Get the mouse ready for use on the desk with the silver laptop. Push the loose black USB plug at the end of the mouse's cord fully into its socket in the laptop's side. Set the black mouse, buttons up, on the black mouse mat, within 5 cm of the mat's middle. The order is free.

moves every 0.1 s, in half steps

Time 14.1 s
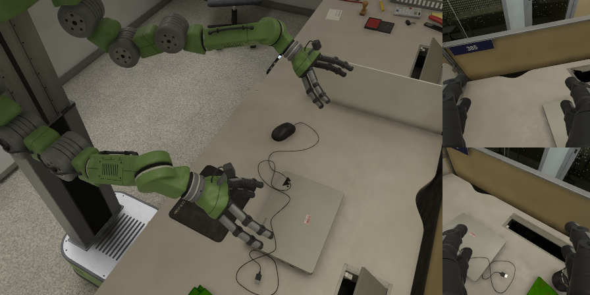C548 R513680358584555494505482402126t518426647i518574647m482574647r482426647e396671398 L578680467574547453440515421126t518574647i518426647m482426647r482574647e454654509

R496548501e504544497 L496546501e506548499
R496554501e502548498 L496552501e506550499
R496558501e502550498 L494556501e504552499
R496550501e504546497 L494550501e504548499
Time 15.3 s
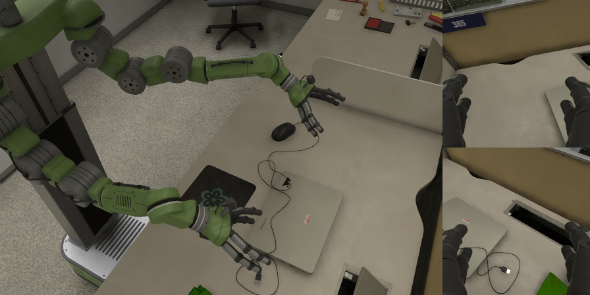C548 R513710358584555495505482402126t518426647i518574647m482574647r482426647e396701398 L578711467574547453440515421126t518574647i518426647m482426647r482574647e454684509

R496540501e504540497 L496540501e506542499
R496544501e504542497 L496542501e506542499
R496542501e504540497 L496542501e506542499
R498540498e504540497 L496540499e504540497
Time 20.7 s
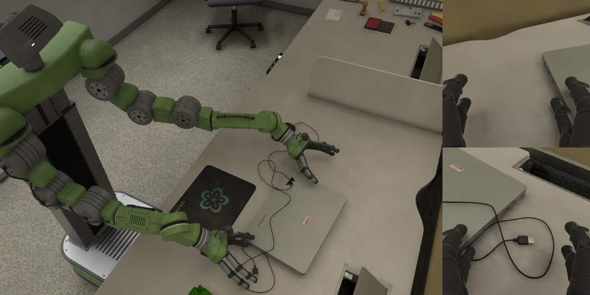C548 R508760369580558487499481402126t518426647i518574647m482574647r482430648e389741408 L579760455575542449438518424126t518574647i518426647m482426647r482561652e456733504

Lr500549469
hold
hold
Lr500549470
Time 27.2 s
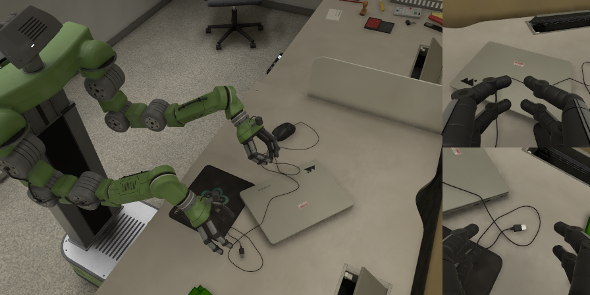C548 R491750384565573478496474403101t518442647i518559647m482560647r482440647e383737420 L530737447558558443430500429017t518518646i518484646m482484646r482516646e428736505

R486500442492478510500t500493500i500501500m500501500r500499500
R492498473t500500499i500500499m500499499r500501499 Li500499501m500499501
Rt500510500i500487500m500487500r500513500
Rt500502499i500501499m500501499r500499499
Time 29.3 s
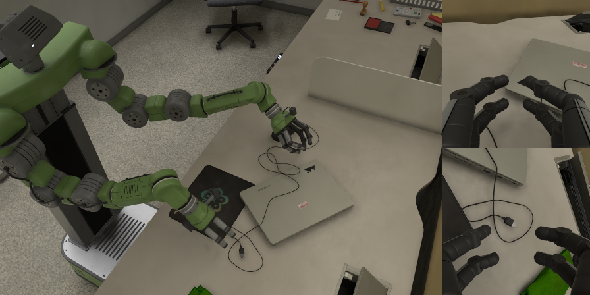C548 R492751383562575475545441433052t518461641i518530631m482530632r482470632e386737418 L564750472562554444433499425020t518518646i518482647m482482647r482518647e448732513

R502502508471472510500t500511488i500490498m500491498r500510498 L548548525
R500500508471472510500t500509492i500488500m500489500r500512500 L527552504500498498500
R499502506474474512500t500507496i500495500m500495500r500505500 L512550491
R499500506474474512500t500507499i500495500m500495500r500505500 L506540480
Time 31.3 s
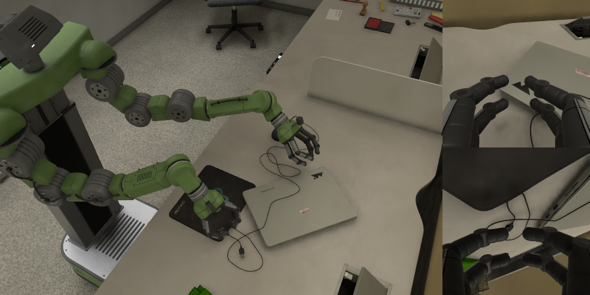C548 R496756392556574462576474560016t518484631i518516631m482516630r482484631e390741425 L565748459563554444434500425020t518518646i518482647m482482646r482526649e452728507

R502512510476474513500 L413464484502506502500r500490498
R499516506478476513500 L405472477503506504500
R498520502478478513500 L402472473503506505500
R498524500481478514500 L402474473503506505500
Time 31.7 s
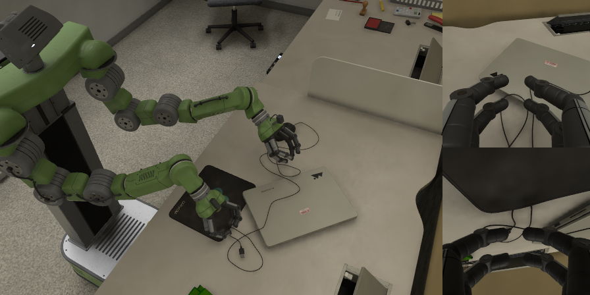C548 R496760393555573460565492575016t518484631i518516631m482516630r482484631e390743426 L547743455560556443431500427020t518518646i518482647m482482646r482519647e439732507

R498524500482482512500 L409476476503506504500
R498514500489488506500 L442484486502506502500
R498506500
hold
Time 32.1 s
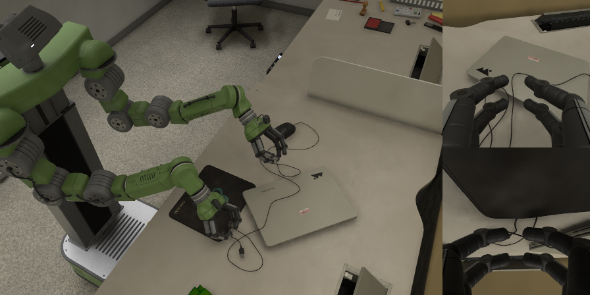C548 R496763393555573459560500580016t518484631i518516631m482516630r482484631e390744427 L537740452558557442429501429020t518518646i518482647m482482646r482519647e431734507

hold
R508500490
R517502482500502500500
R522506479
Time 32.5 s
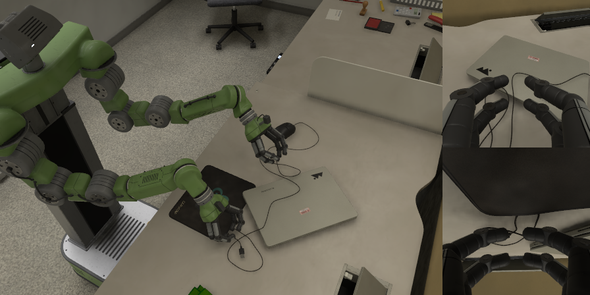C548 R499764391554573459560500580016t518484631i518516631m482516630r482484631e392743426 L537740452558557442429500430020t518518646i518482647m482482646r482519647e431734507

R521510483
R514512489
R507510492500500500500
hold
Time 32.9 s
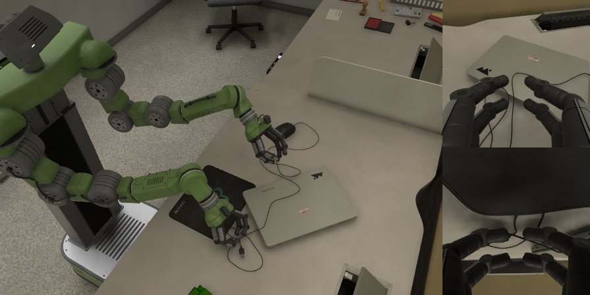C548 R502766389554573459561500580016t518484631i518516631m482516630r482484631e394742425 L537740452558557442429500430020t518518646i518482647m482482646r482519647e431734507

R498500498
hold
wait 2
R498502500
R498506500
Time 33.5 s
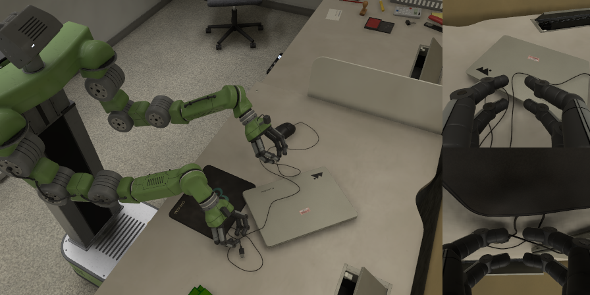C548 R502767389554573459561500580016t518484631i518516631m482516630r482484631e395742425 L537740452558557442429500430020t518518646i518482647m482482646r482519647e431734507

R496508501
R496508499
R498510498
R498514498
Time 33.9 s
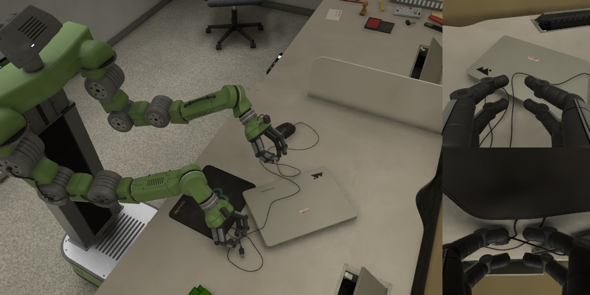C548 R502767389554573459561500580016t518484630i518516630m482516630r482484631e394743425 L537740452558557442429500430020t518518646i518482647m482482646r482519647e431734507

R498498500
Ri500501501
hold
hold
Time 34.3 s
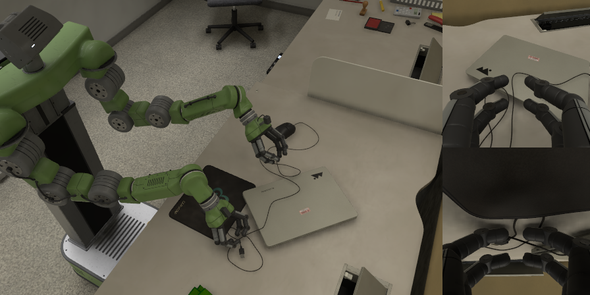C548 R502767389554573459561500580016t518484631i518516630m482516630r482484631e395742425 L537741452558557442429500430020t518518646i518482647m482482646r482519647e432734507

hold
hold
Rt500505500i500495500m500495500r500505500
hold
Rt500505500i500495500m500495500r500505500
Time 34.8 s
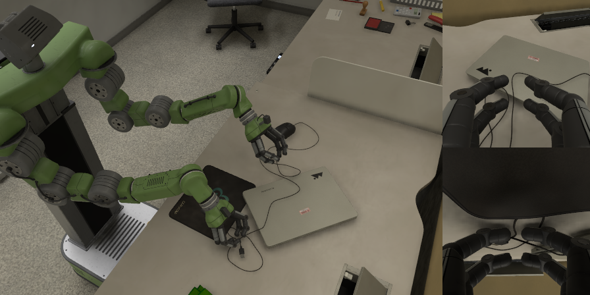C548 R502767389554573459561500580010t518488631i518513631m482513631r482487631e394742425 L537740452558557442429500430020t518518646i518482647m482482646r482519647e431734507

Rt500504500i500495500m500495500r500505500
Ri500495500m500495500r500505500
Rt500503500i500495500m500495500r500505500
Rt500504500i500495500m500495500r500505500
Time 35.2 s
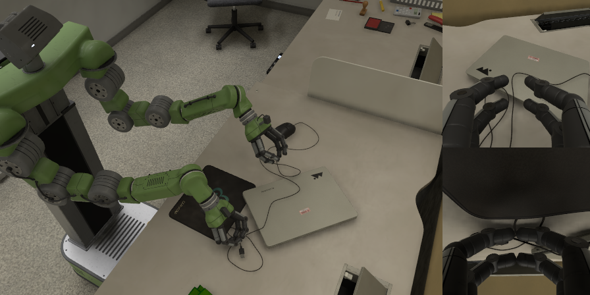C548 R502767389554573459561500580000t518492631i518507631m482507631r482493631e394742425 L537740452558557442429500430020t518518646i518482647m482482646r482519647e431734507

Rt500504500i500495500m500495500r500505500
Rt500504500i500495500m500494499r500506499
R498500498t500505500i500494500m500494499r500507499
Rt500503498i500495497m500494496r500506496
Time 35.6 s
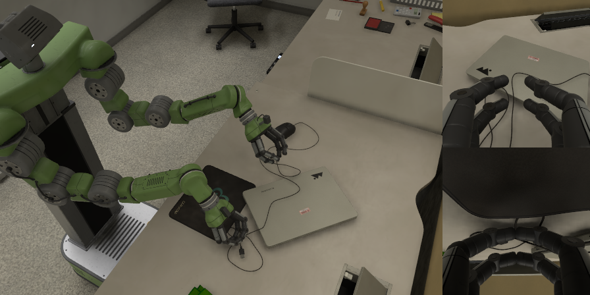C548 R502767389554573459561500580000t518494632i518506633m482506633r482494633e394742425 L537740452558557442429500430020t518518646i518482647m482482646r482519647e431734507

Rt500507495i500490493m500489493r500511493
Rt500510492i500485489m500484489r500516489
Rr500516489
R493498504i500485490
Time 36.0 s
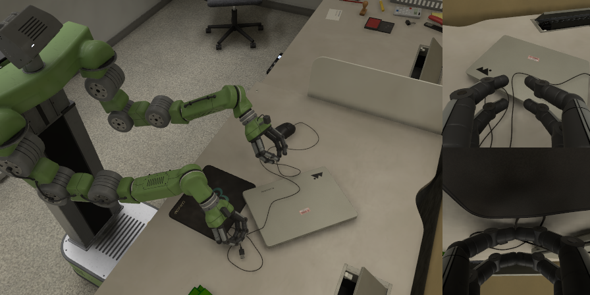C548 R502767389554573459561500580000t518494632i518505632m482505632r482495632e395742425 L537740452558557442429500430020t518518646i518482647m482482646r482519647e431734507

R486494509
R479490517
R474488522t500509494i500486491m500486491r500514491
R470490525500502498500t500506496i500490494m500490494r500510494
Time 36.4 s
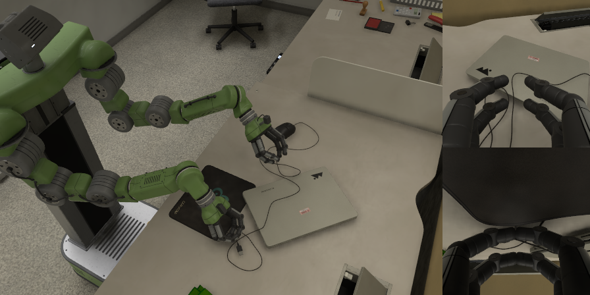C548 R499766392554573459560500580000t518494632i518505632m482505632r482495632e392744426 L537740452558557442429500430020t518518646i518482647m482482646r482519647e431734507

R467494527i500491495m500491495r500509495
R465492530500504500500
R465490530500506500500
R473478520500508502500
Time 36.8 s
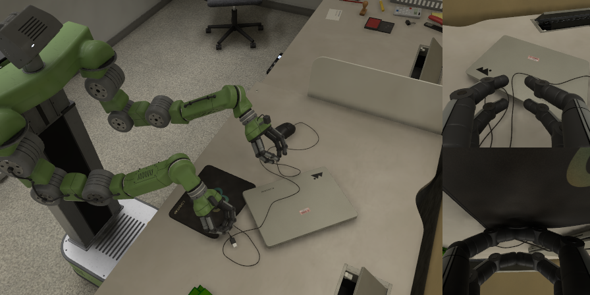C548 R492764398554573457563500578000t518494632i518505632m482505632r482495632e386746429 L537740452558557442429500430020t518518646i518482647m482482646r482519647e432734507

R487462507500508502500i500490494m500490494r500511494
R494448493500512500500i500491495m500491495r500509495
R493446487500518500500
R487448484500524500500
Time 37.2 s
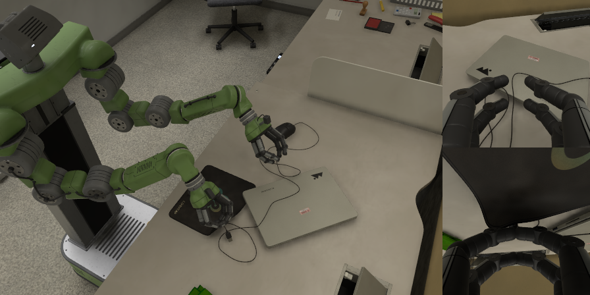C548 R490755397549573453569500572000t518494632i518505632m482505632r482494632e389741430 L537740452558557442429500430020t518518646i518482647m482482646r482519647e432734507

R478454484500532500500
R472464483500536500500
R469472486500538500500
R467480487500538500500
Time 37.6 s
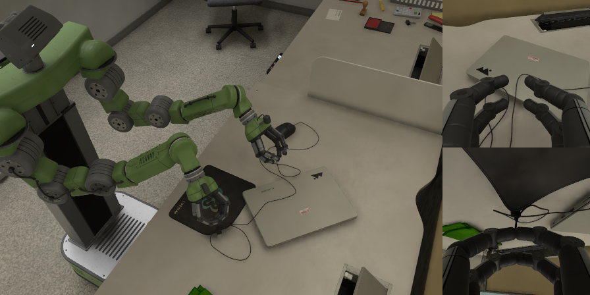C548 R485748394536573442585500553000t518494632i518505632m482505632r482494632e392735432 L537740452558557442429500430020t518518646i518482647m482482646r482519647e431734507

R467488489500538500500
R467496490500538500500
R468500492500538500500
R465502491500538500500
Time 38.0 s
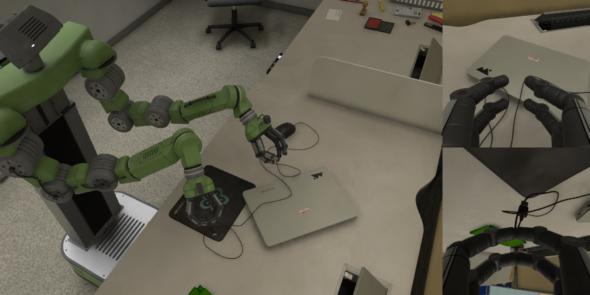C548 R478746392519573435596500528000t518494632i518505632m482505632r482494632e395731433 L537740452558557442429500430020t518518646i518482647m482482646r482519647e431734507

R465500491500538500500
R465500491500538500500
R465500491500540500500
R465500489500540500500
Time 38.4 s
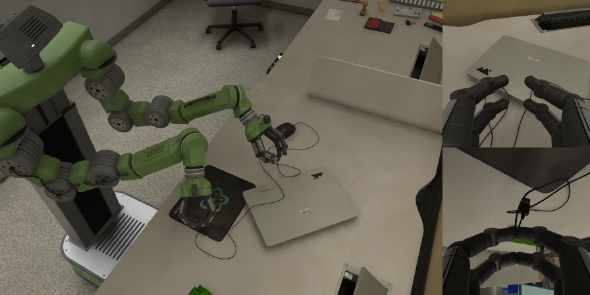C548 R471747390501573432600500501000t518494632i518505632m482505632r482494632e397726433 L537740452558557442429500430020t518518646i518482647m482482646r482519647e431734507

R465500489500538500500e517478492
R465502491500538500500e520486490
R467502490502538500500e518478490 Le502500500
R474500491502530500500
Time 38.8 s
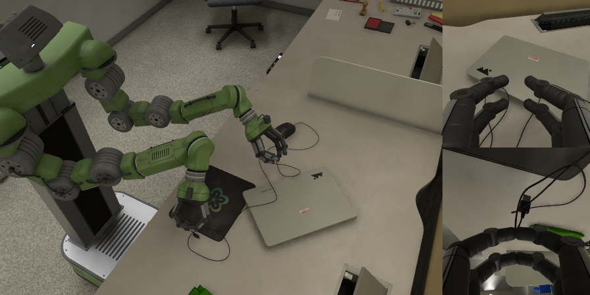C548 R464747388482573434597500474000t518494632i518505632m482505632r482494632e400722431 L537740452558557442429500430020t518518646i518482647m482482646r482519647e431734507

R485500495500516500500
hold
hold
hold
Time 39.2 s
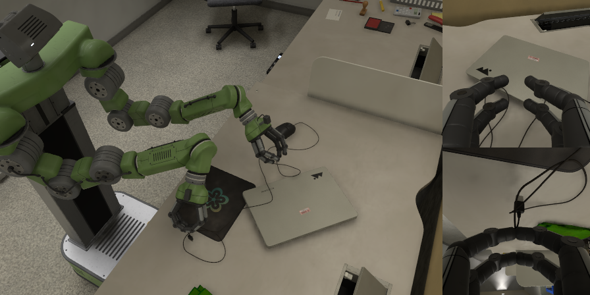C548 R462747388477573435594500467000t518494632i518505632m482505632r482494632e401719431 L537740452558557442429500430020t518518646i518482647m482482646r482519647e431734507

hold
hold
hold
R500480498500496500500e506500499
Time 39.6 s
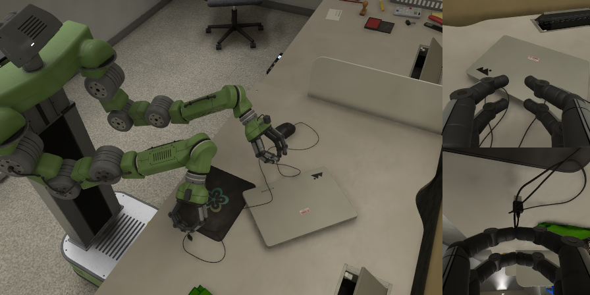C548 R462747388478573435594500467000t518494632i518505632m482505632r482494632e401719431 L537740452558557442429500430020t518518646i518482647m482482646r482519647e431734507

R502462498500494500500e508498498
R502452500500492500500e506490501
R498454502500492500500e500484502
R484460513500488498500
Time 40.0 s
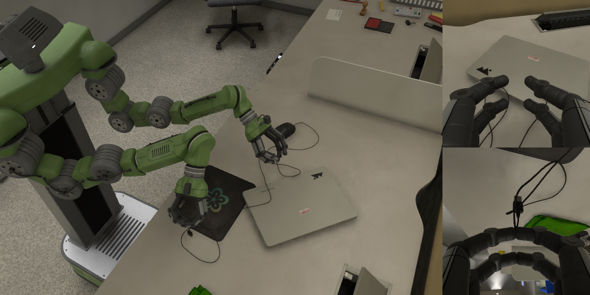C548 R463739387481573434596500472000t518494632i518505632m482505632r482494632e401717431 L537740452558557442429500430020t518518646i518482647m482482646r482519647e432734507

R466474523500484500500
R454490532500484500500
R450502535500484500500i500490494m500490494r500511494
R455518530500486500500t500507495i500489493m500488493r500512493
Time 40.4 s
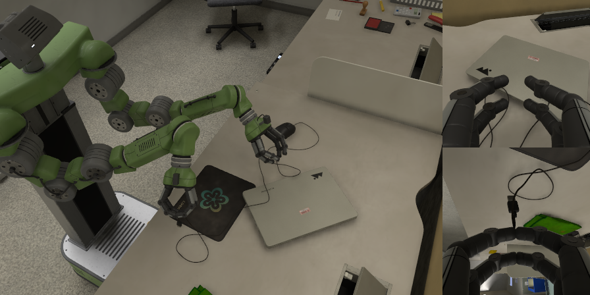C548 R456736394490573432599499484000t518494632i518505632m482505632r482495632e391721434 L537740452558557442429500430020t518518646i518482647m482482646r482519647e432734507

R464530524500490502500t500508495i500487492m500487492r500513492
R477538515500494502500t500509494i500486491m500486491r500514491
R488540509t500508494i500488492m500487492r500513491
R493540506500498500500t500505496i500491495m500491495r500509494
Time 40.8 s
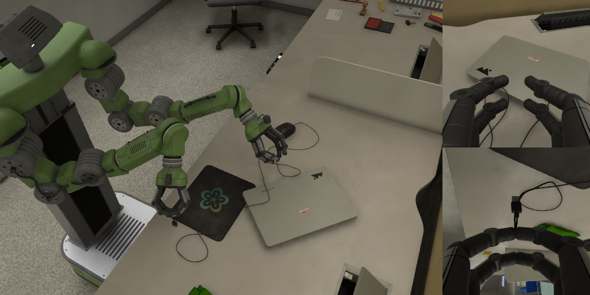C548 R451743397493573432599500490000t518494632i518505632m482505632r482495632e384728436 L537740452558557442429500430020t518518646i518482647m482482646r482519647e432734507

R493538504500496500500
R494524501
R496508501t500506496
hold
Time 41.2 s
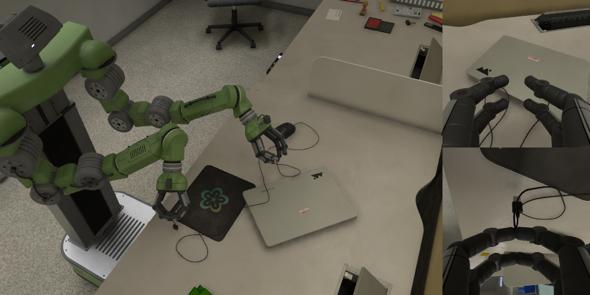C548 R450749398494573432600500491000t518494632i518505632m482505632r482494632e383733436 L537740452558557442429500430020t518518646i518482647m482482646r482519647e432734507

hold
hold
hold
hold
